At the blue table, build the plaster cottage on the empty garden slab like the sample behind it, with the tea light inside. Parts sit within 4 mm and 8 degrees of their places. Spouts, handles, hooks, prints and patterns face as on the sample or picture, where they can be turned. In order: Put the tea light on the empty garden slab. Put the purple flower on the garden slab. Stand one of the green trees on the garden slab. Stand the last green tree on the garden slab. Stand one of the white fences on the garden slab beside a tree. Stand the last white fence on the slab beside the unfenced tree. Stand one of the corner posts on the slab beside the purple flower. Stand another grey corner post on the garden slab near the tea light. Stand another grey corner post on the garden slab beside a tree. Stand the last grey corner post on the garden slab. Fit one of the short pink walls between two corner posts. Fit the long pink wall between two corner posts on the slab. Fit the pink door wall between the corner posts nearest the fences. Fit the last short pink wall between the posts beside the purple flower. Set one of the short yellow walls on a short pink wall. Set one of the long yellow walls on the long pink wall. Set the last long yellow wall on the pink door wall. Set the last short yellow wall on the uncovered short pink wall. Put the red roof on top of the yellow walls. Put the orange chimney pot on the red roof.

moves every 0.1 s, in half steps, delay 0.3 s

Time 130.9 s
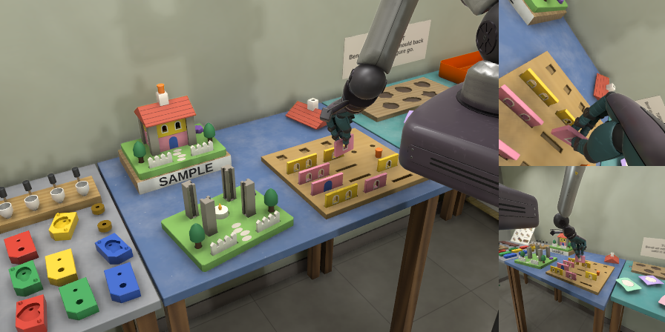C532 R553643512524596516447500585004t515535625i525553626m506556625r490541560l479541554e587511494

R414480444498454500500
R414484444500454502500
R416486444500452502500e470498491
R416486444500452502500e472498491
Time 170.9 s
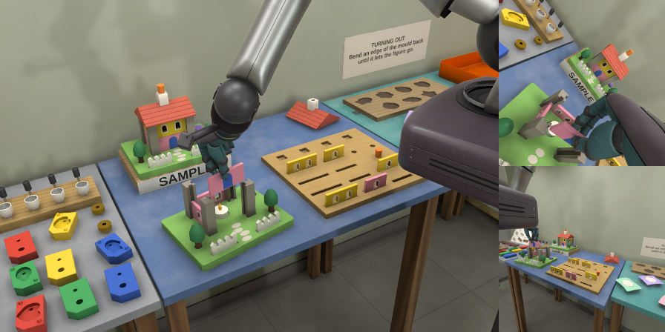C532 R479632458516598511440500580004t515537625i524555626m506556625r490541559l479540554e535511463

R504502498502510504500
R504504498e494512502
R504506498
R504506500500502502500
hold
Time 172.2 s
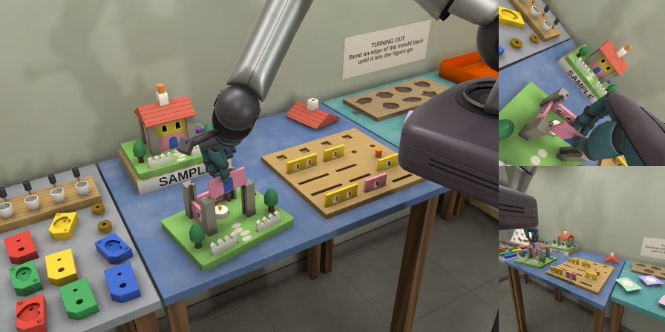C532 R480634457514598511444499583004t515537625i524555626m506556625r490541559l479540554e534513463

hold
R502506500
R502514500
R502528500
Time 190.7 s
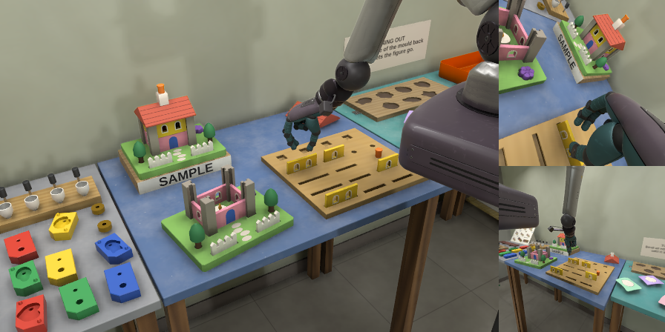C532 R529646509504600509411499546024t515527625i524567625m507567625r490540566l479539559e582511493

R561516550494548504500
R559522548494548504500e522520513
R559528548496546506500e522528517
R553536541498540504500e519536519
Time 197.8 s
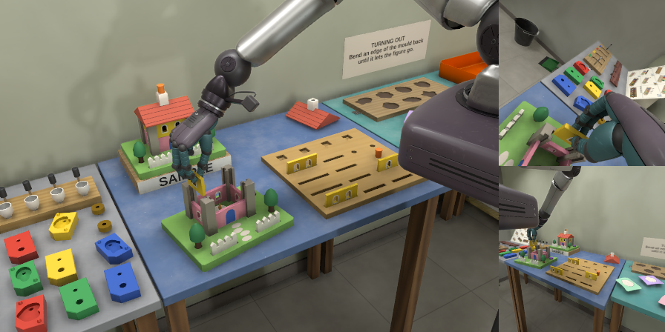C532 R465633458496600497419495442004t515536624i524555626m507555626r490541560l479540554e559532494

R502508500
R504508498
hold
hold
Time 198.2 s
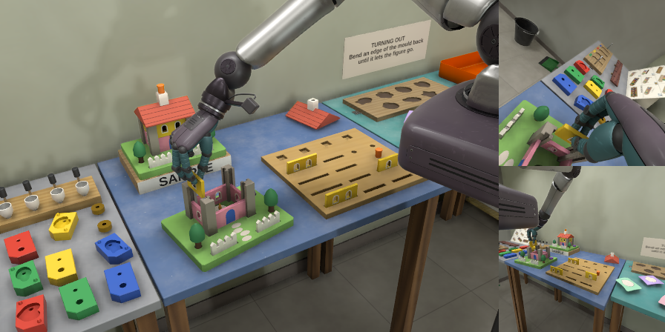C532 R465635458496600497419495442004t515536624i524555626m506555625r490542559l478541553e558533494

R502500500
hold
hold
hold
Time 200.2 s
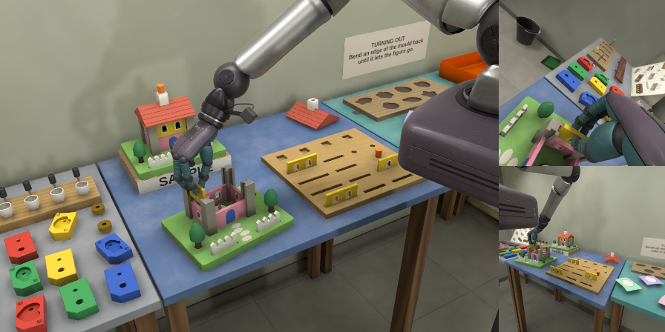C532 R465641458499600496418497442004t515536624i524555626m506555625r490542559l478541553e556538494

hold
hold
hold
Rt501504499i499498499m500498499
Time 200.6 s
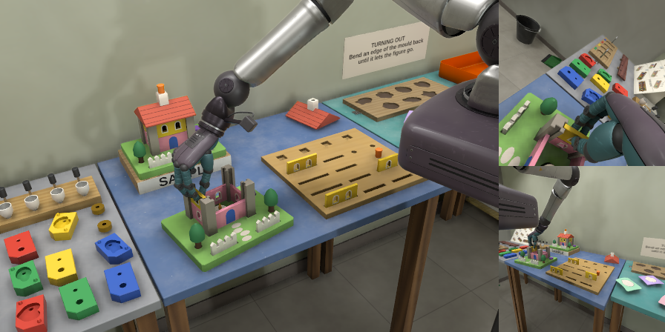C532 R465646458499600496418497443004t515536624i524555626m506555625r490542559l478541553e555541494

Rt501500500i500499500m500499500
Rt500498500i500502500m500502500
Rt500496500i500504500m500505500
Rt500490500i501512500m500511500r500500502l500500501
Rt500492500i500511500r500499504l501498503
Rt500496500i499506500m500505500r500499505
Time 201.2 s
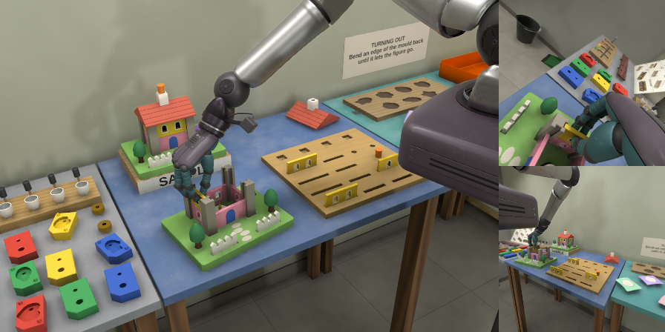C532 R465646458499600496418497443007t515534625i524556626m507556625r490542559l478541553e555541494

Rr500499504l500500502
Rt500501500r500500502l500500502
Rr500500502
R502494500l500500502
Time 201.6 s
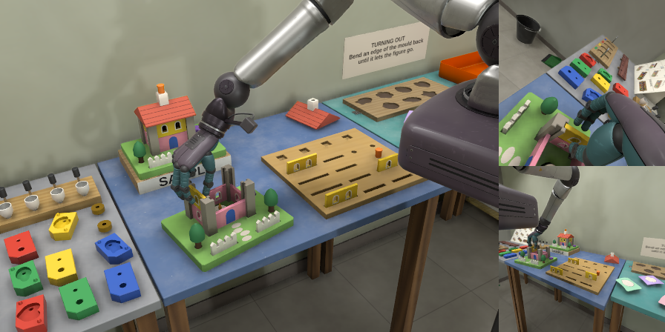C532 R465646458499600496418497443025t515527625i524566626m507566625r490540563l479539556e555542494

R502486500
R504470500
R506450504500502500500l501499501
R516436514500512500500
R533432527500524500500
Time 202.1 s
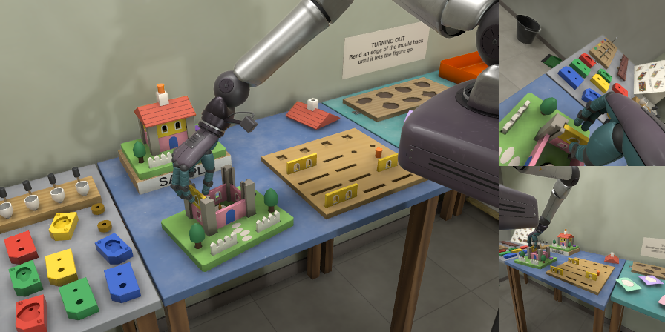C532 R465645458499600496418497443024t515527625i524566626m507566625r490540566l478540559e555541494

R549444541500536500500
R559464550500542500500
R564484554500546500500
R564500556500548500500
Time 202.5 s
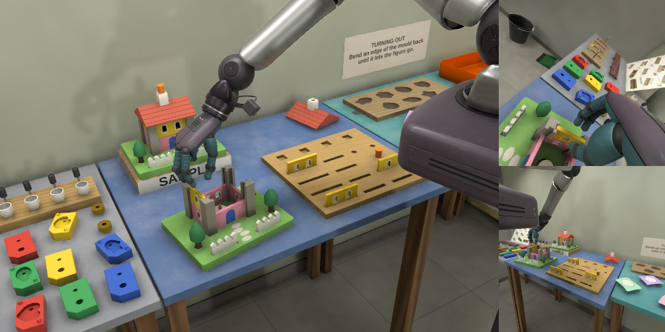C532 R468635461499600497414497449024t515527625i524566626m507566625r490540566l479539560e558532494

R566510556502548500500
R566516556502548500500
R566518556502550498500
R564520556502550498500
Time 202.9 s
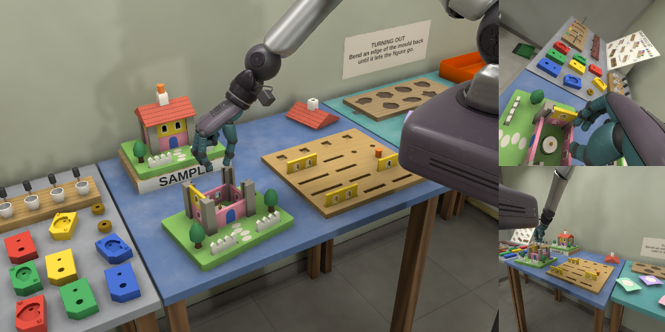C532 R478633470498600497404497473024t515527625i524566626m507566625r490540566l479539560e566520493

R564520556502548498500
R564520556502548500500
R564520556500548500500
R564520556500548500500
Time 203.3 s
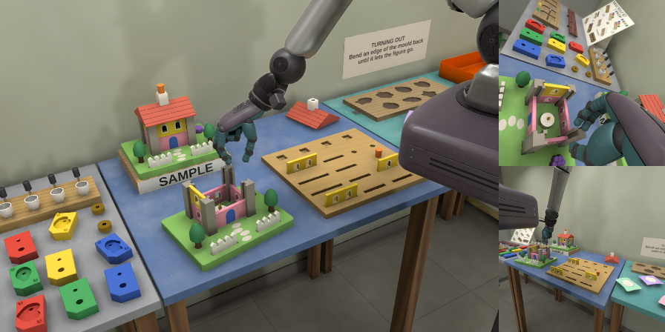C532 R487636478498600498400498498024t515527625i524566626m507566625r490540566l479539560e567513490

R564520556502548498500
R564520554502548498500
R564520554502548498500
R564520554502548498500
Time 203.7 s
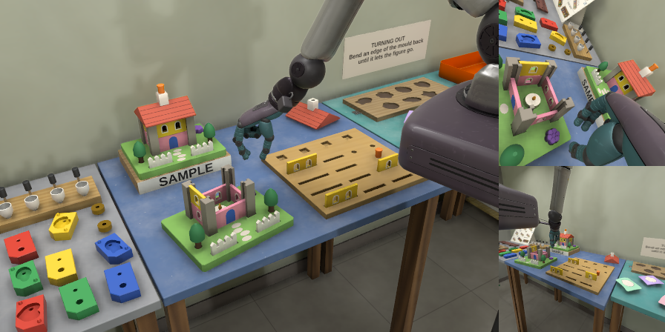C532 R499640489497600499404498529024t515527625i524566626m507566625r490540566l479539560e567510488

R564520556500550498500
R564522556500550498500
R566524556500548498500
R566528554502548498500
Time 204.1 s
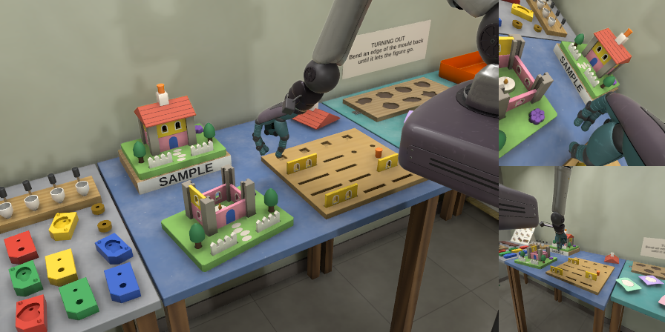C532 R508643497498600500414499551024t515527625i524566626m507566625r490540566l479539560e566509487

R564532554502548498500
R562538554502548498500e494532516
R551544547500540498500e497540520
R539552533500530500500e493548522
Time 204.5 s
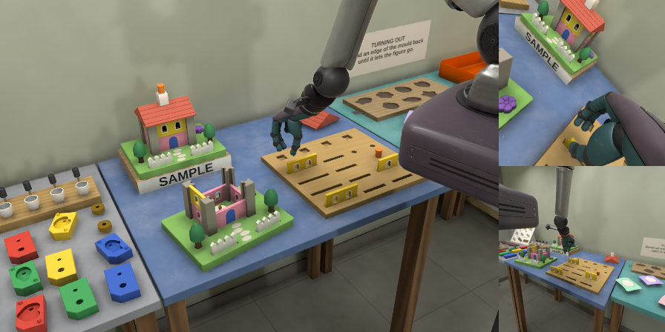C532 R520647508499600500434499575024t515527625i524566626m507566625r490540566l479539560e565511488

R525550519500518500500e491548520
R512542508e492542516
R506528502
hold
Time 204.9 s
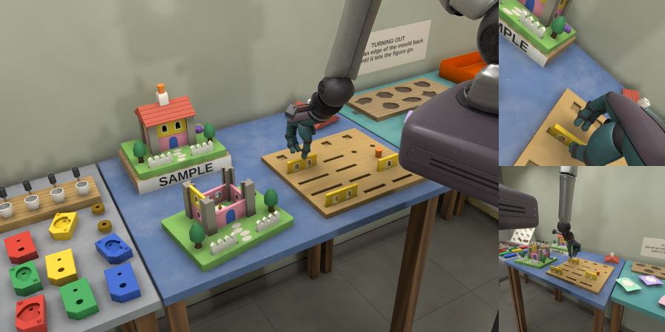C532 R527655515500600500452500588024t515527625i524566626m507566625r490540566l479539560e565517491

hold
hold
hold
hold
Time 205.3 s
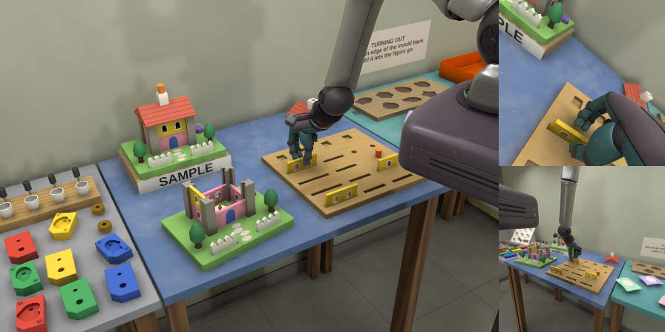C532 R528660516500600500454500589024t515527625i524566626m507566625r490540566l479539560e564522493

Rt500506500i500493500m500495500
hold
Rt500505500i500493499m500495500
Rt500505500i500493500m500495500
Rt500505500i500494500m500495500
Rt500505500i500494500m500494500
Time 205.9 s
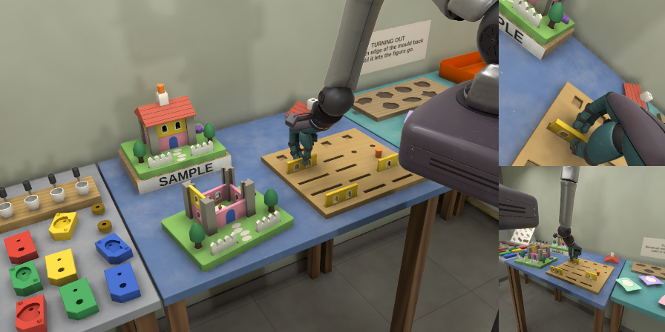C532 R528660516500600500454500589013t515532625i524560626m507562625r490540566l479539560e564523493

Rt500501500i500498499m500494500
Rm500497500
Rt500508497i499495498m499499498r500500499l500500499
Rt501511497m499499498r500500497l500500498
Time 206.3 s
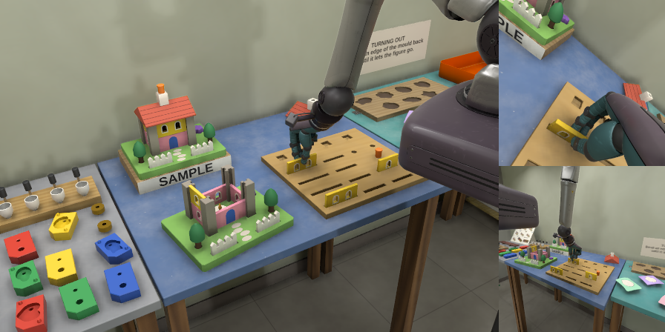C532 R528660516500600500454500589005t515535625i524555627m507556626r490540566l479539560e564522493

Rl501500497
R500492500t501508498m500497499r500500497
R500482498i499494499r500500497l501500497
R500464498r500500497
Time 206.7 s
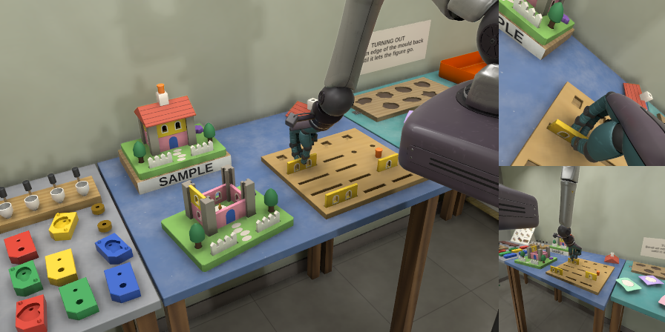C532 R528660516500600500454500589004t515536625i524554626m506556625r490540564l479539558e564523493

R498446496
R490426490500498500500i498494498r500501498l500501499
R475412481
R453406465500496500500
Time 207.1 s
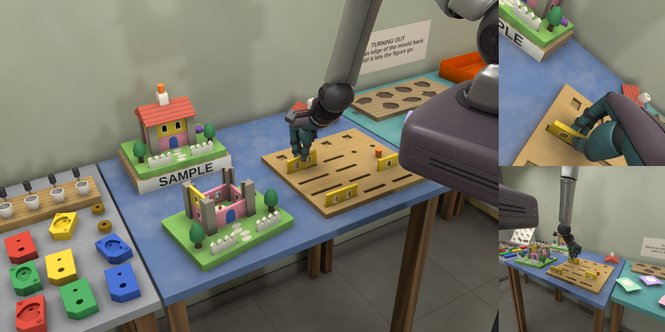C532 R528657516500600500454500589004t515536625i525554627m506555626r490540561l479539555e564520492

R433408452500494500500
R414422440500492500500
R404436431500492500500
R398452425500492500500e433466410
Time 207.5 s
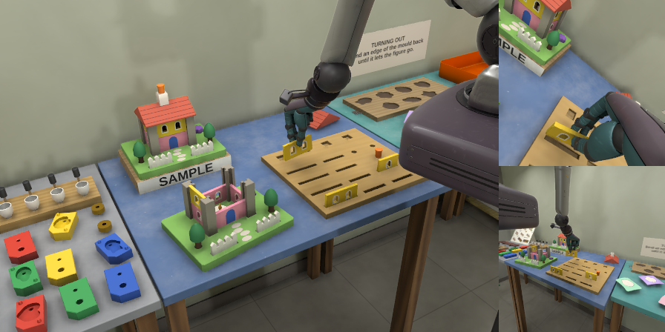C532 R523643512500600500453500588003t515536625i524553626m506556626r490541559l479540554e562508484

R394462423500492500500e431478410
R392470423500492500500e433486410
R392472423500492500500e435492408
R392476423500492500500
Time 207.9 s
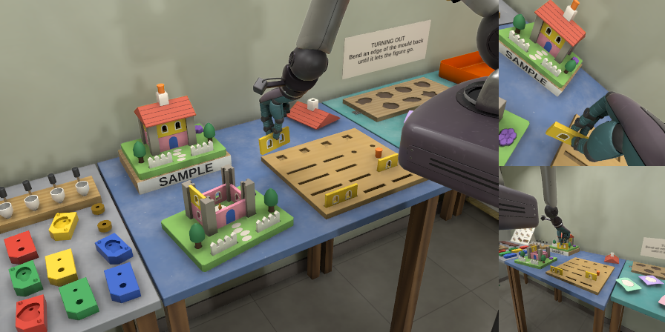C532 R507632501500600500449500586003t515536625i524553626m506556626r490541559l479540554e552498469

R396480425500492500500
R400486427500492500500
R408492433500492500500
R422506442
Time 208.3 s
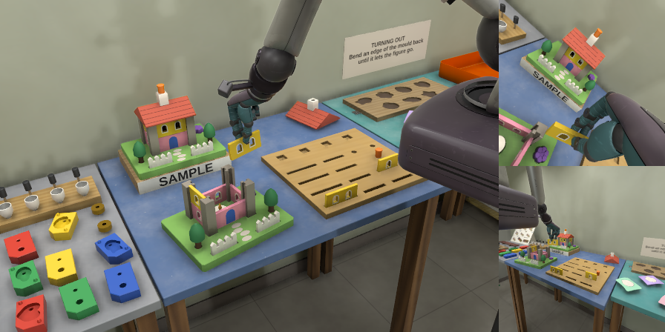C532 R489628489500600500445500584003t515536625i524553626m506556626r490541559l479540554e542496454

R439518454500494502500
R463524471
R484524486
hold
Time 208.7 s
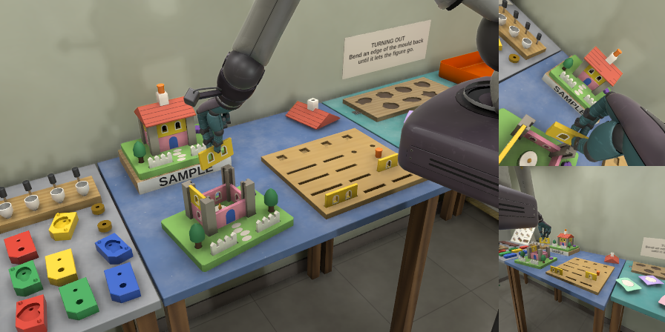C532 R475627479500600501442500581003t515536625i524553626m506556626r490541559l479540554e534499443

hold
R502500500
hold
hold
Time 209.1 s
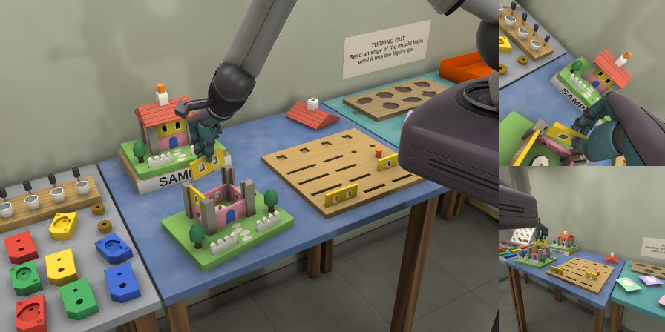C532 R470632475500600501440500580003t515536625i524553626m506556626r490541559l479540554e530503442

R504500500500506504500
R506502500500512508500
R506504498502516510500
R506506498502516510500
R506504498502512508500
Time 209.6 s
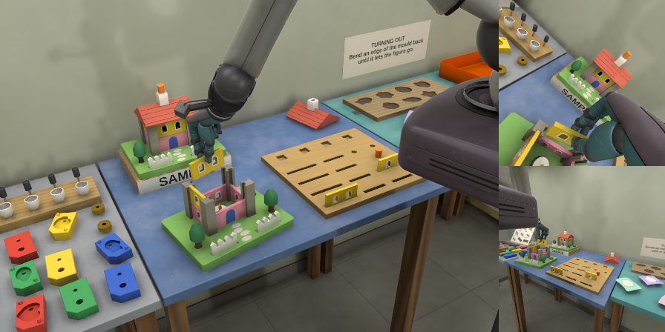C532 R470632475499600501442499581003t515536625i524553626m506556626r490541559l479540554e530503442

R504504500
R504504500
R502504500
R502504500
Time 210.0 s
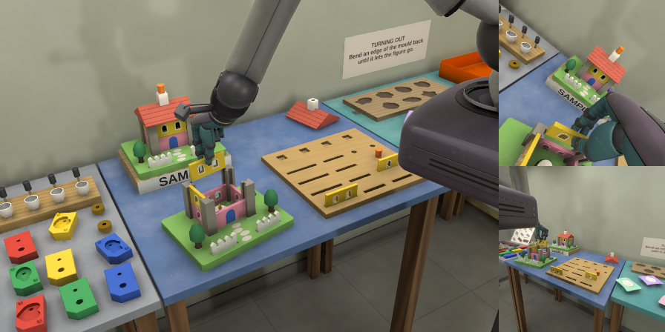C532 R470633475494600502449495586003t515536625i524553626m506556626r490541559l479540554e529504441

R502504500
R504504500
R504506502
R504506502
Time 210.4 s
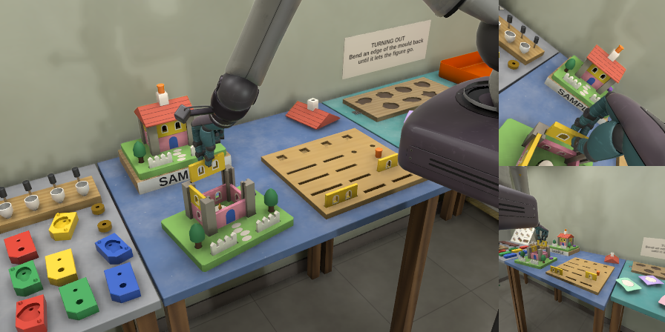C532 R470634475493600502449495586003t515536625i524553626m506556626r490541559l479540554e529505442

R504506500
hold
hold
hold
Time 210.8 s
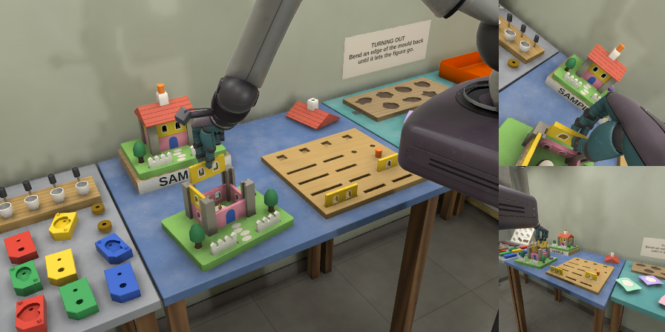C532 R470635475493600502449495586003t515536625i524553626m506556626r490541559l479540554e528506442

R502506500
R502514502
R502526502500500502500
R502534502
R504538500
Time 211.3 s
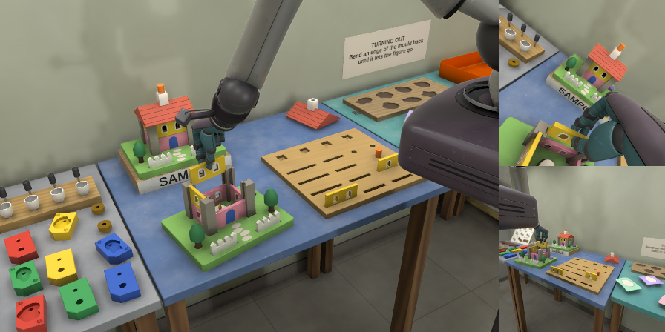C532 R470636475493600502449495586003t515536625i524553626m506556626r490541559l479540554e528506442

R502536500
R504528500
R502520500t503508498r499501499l500501500
hold
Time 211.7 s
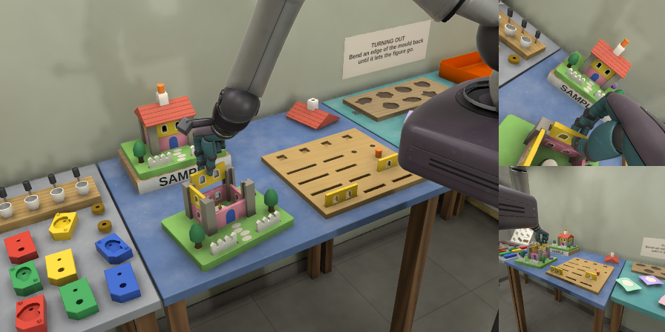C532 R470640475493600502449495586003t515536625i524553626m506556626r490541559l479540554e526510444

R502504500
hold
hold
Rt501504499i499497499m500498499
